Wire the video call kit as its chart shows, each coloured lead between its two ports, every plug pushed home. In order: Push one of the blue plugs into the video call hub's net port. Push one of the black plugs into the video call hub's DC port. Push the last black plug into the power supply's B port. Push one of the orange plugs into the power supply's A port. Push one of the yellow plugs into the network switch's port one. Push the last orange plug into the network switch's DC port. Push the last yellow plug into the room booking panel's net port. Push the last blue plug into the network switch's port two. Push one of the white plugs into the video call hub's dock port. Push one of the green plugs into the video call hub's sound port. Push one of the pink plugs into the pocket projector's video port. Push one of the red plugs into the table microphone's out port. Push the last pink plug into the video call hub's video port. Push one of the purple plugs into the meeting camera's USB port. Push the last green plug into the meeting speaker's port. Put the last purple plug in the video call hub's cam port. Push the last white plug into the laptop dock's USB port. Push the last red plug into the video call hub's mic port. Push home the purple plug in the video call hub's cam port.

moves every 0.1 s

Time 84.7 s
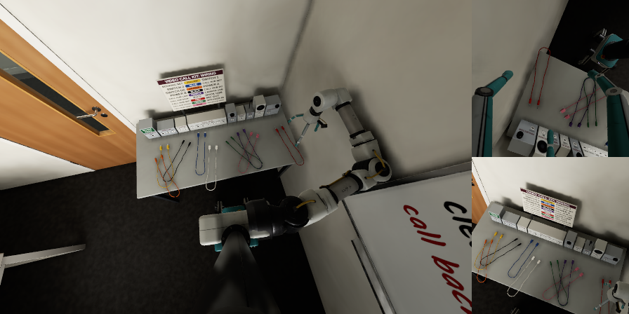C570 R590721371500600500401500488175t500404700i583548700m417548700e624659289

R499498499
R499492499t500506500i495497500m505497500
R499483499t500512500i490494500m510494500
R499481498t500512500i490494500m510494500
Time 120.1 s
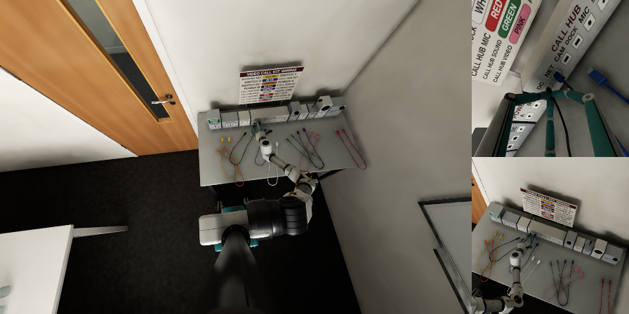C570 R531790426483546587508589455003t500494698i507505698m491504699e587725292

R498496507
R498496508
R498496509
R498496510
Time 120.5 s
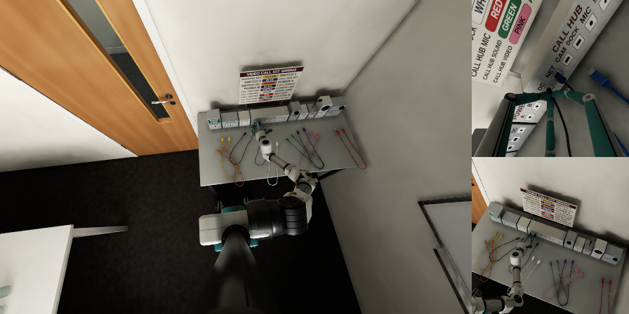C569 R531790428483546587508589454004t500495698i507506698m491505699e587725293

Rt500501500m509495497
hold
hold
hold
R498497503i495496498m506496498
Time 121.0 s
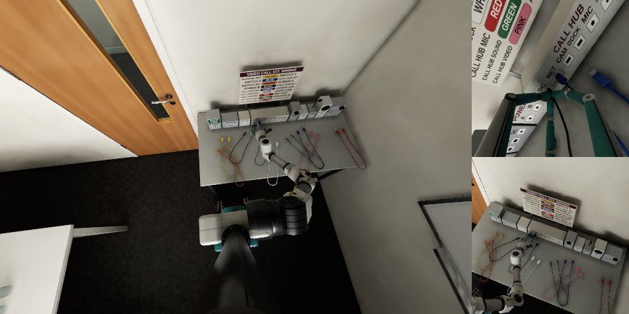C569 R531790428483546587508589454004t500495698i507506698m491505699e587725294

R499497500i498499500m502499500
R499497499t500499500i501500500m499500500
R499497497t500498500i501501500m499501500
R499495495t500497500i502501500m498501500
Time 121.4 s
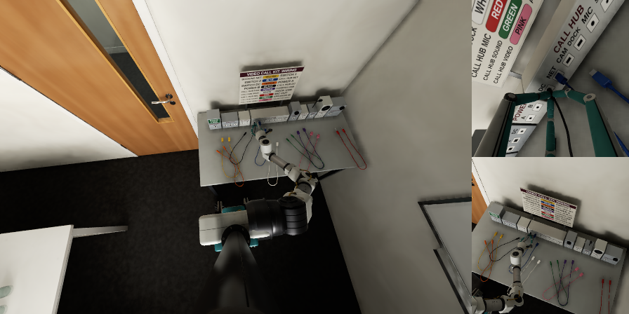C570 R531789427483546587508589455007t500494698i509507699m490506699e587725292

R500493492t500497500i502501500m498501500
R501487487t500492500i506502500m494503500
R500484483t500491501m496502500
R489486475t500492501
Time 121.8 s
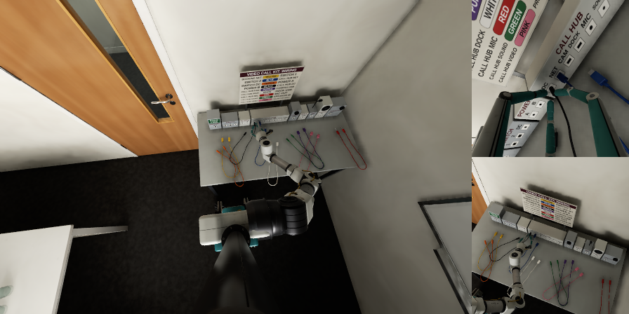C570 R531786423484546587508589455020t500485698i514509699m485509699e591723291

R477492469500502500500t500496501i502500501
R466497463500508500500
R462498463499515500500
R463498466499519500500m499500500
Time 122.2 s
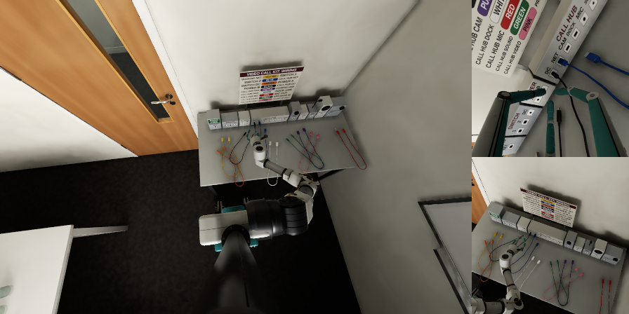C570 R523785414490546588504589454023t500482699i515509700m485509699e589726287

R467499470498521500500
R471499473498522500500
R472500474498523499500
R473499475499523499500
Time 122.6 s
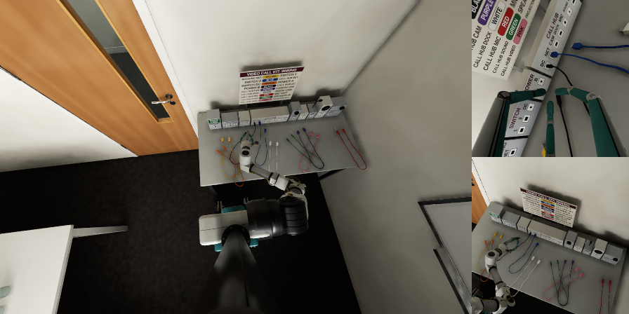C570 R514785404511548587493588452023t500482699i515509700m484509699e575735285

R471499475499523499500
R469499472499522500500
R466499468498520500500
R468499468499515500500
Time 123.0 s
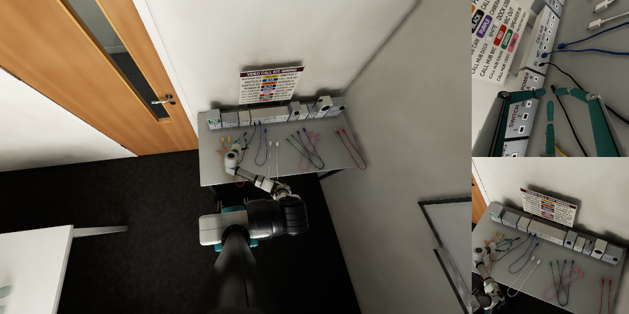C570 R505785394534550580480587455023t500482699i515509700m484509699e555742284

R471499471499510500500
R478500476
R483500482
R490499489
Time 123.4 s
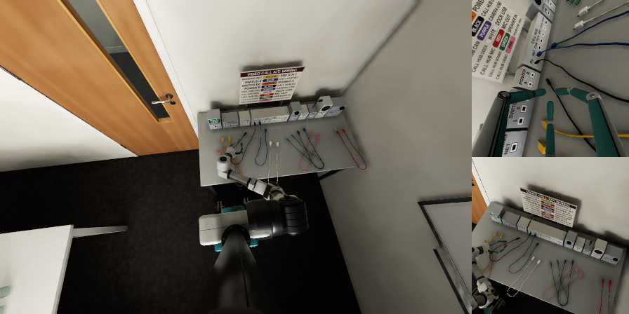C570 R498786386539550577477586455023t500482699i515509700m484509699e546745282

hold
hold
R499499499
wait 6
R504500511500502500500
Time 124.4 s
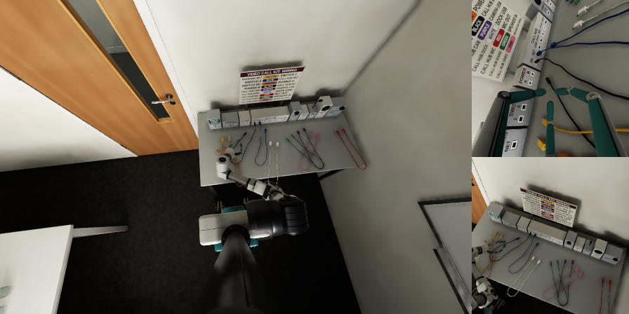C570 R498786385539550577477586455023t500482699i515509700m484509699e545745281

R509501524500505500500
R515502539500510499500
R517504548500513499500
R518510549500511500500
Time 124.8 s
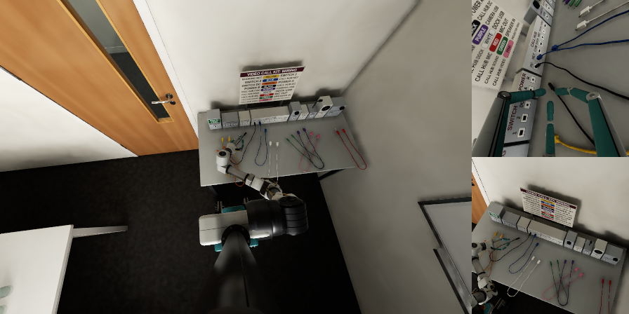C570 R501786394545550574475587457023t500482699i515509700m484509699e539742288

R518516544500507500500
R514522531
R509523518
R505522508
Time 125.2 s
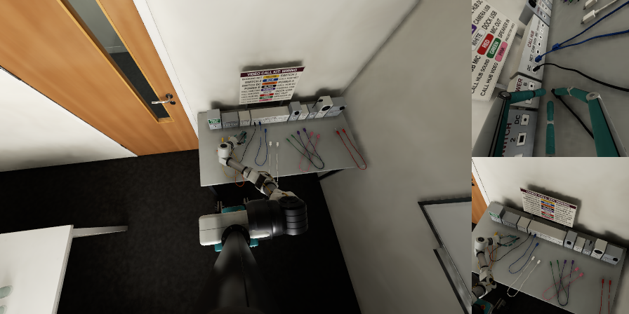C570 R508793408551550570471587459023t500482699i515509700m484509699e533738295

R502517503
R501510501
hold
R499500499
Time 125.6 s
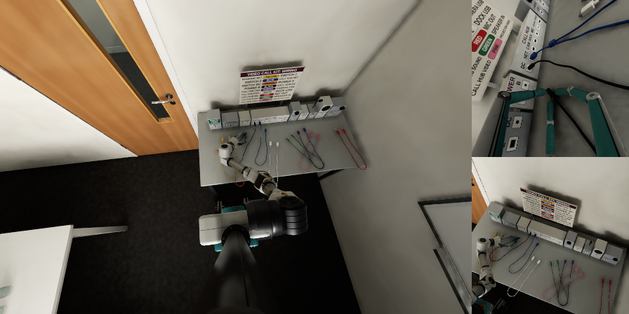C570 R509798409551550570471587459023t500482699i515509700m484509699e532738296

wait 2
R499501499t500504500i496497500m504498500
R499502499
R499503499i495498500
R499503499t500504500i495498500m504499500
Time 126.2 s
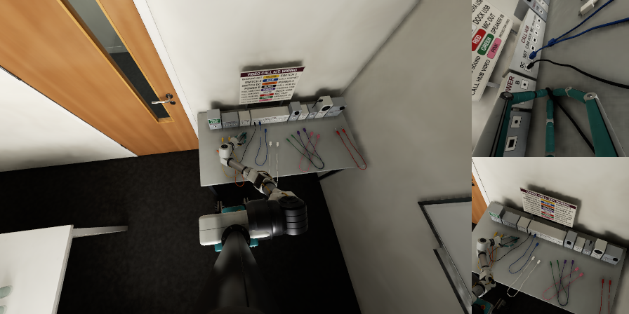C570 R509799409551550570471587459015t500486699i512506699m487506699e532738296

Rm504499500
Rt500504500i498500500
R500501499t500501500i497500499m503501500
hold
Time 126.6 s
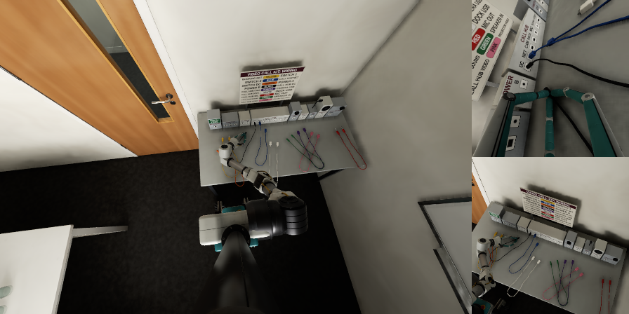C570 R509799409551550570471587459007t500490699i509503699m490503699e532738296

Rt500501500i495499499m503501500
hold
hold
Rm503501499
R500496499
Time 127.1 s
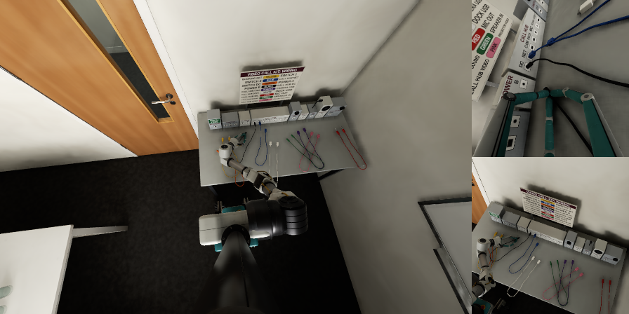C570 R509800409551550570471587459006t500490699i508502699m490502699e532738296

R500489499
R500482499t500501499
R500478499
R503480501501497500500
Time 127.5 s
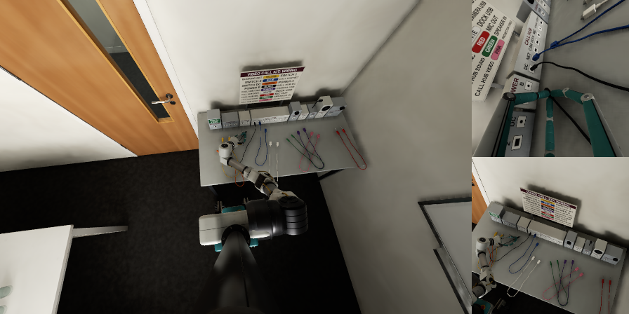C570 R509794409550550570471587459005t500491698i508503699m490504699e533738295

R508486504501492500500
R513491506502486499500
R513495506502482499500
R512496504502479499500
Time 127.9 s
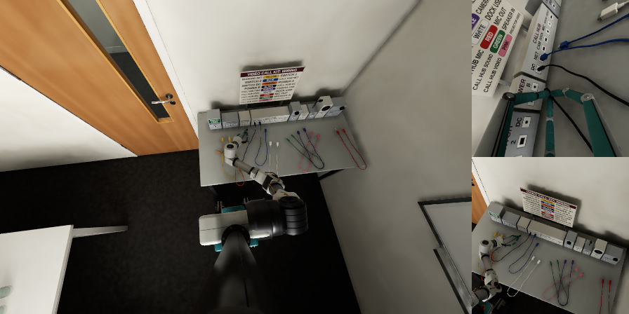C570 R512792412539549578478587457005t500491698i507503699m490504699e545739294

R510497503502478500500e556496494
R509497502503478500500e555492495
R509498502503478500500
R508498502502478499500
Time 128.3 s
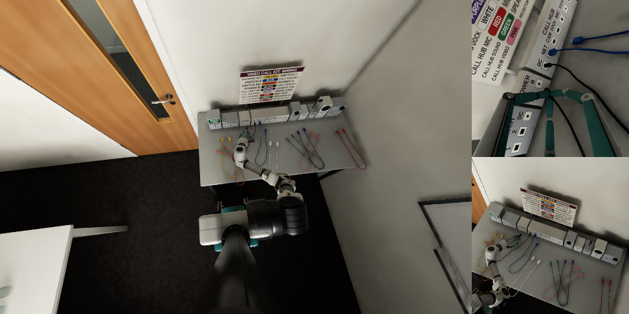C570 R514791413519546587490589455005t500491698i507503699m490504699e562737291

R509498504502478499500
R510498505502478499500
R512497507502478500500
R512497508502481500500
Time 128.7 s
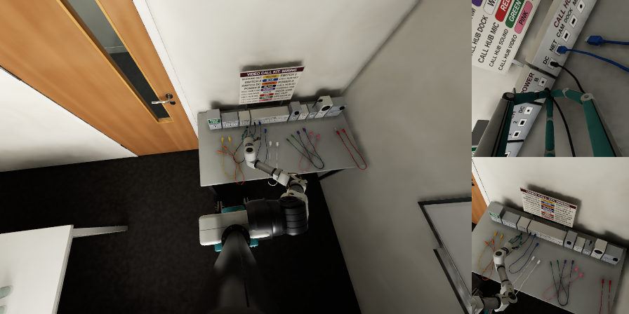C570 R515791416497544590502590456005t500491698i507503699m490504699e577732291

R510499510501487500500
R506500509
R503500506500497500500
hold
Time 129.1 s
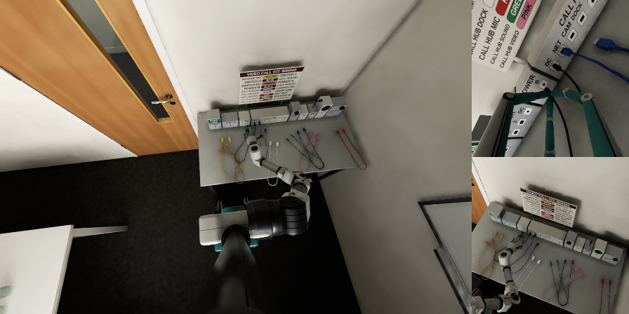C570 R517791418489544589506590457005t500491698i507503699m490504699e582729291

R500498500
hold
hold
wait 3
R501496503499498500500
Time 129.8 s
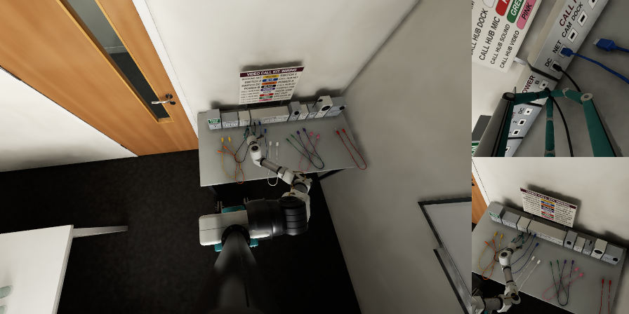C570 R517791419489544589505590457005t500491698i507503699m490504699e582728292

R503494506498497500500
R503494507498497500500
R500497506
R498499504
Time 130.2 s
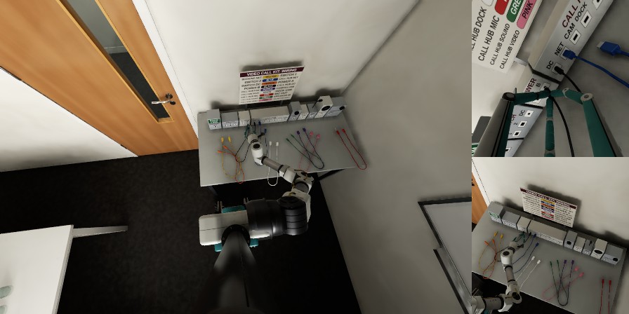C570 R518790421486546588507589455005t500491698i507503699m490504699e583726293

R497500504
R497500503
R498500503
R498499503
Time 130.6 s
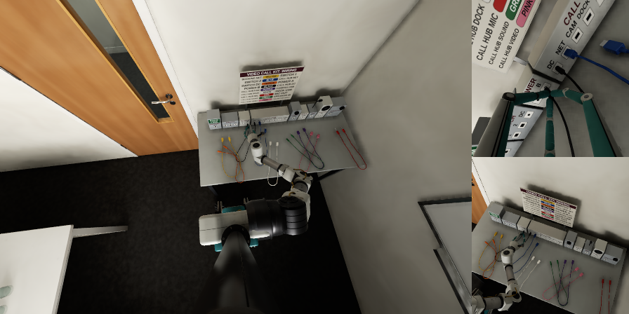C570 R517791422486546588507589455005t500491698i507503699m490504699e582727294

R498498504
R498497505
R499497505i497499499
R499498505
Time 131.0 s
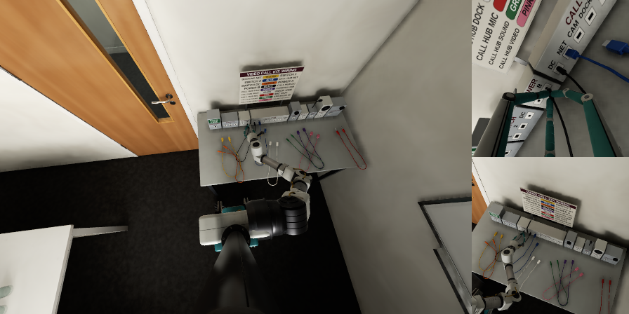C570 R517790424486546588507589455006t500491698i507504699m490504699e581727296

hold
hold
hold
R499498499
